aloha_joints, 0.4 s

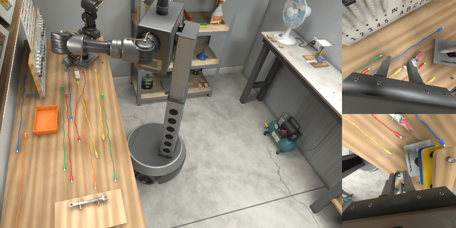R joints 102 12 -114 94 -67 10 91, 534 -109 1024, 1 0 -100, 98 -18 1, 22. L joints 94 19 -117 100 -51 -26 -28, 600 118 973, 45 -12 -88, -26 -97 0, 43. Torso joints 839. Base. Camera -222 1304 2050, 7 -68 -73, -97 -22 12
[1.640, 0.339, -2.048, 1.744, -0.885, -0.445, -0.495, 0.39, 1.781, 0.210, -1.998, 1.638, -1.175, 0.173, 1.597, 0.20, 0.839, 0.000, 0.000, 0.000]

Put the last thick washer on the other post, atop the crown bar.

[1.639, 0.339, -2.048, 1.741, -0.883, -0.446, -0.498, 0.39, 1.872, 0.109, -2.018, 1.303, -1.248, 0.391, 1.368, 0.13, 0.840, 0.000, 0.000, 0.000]
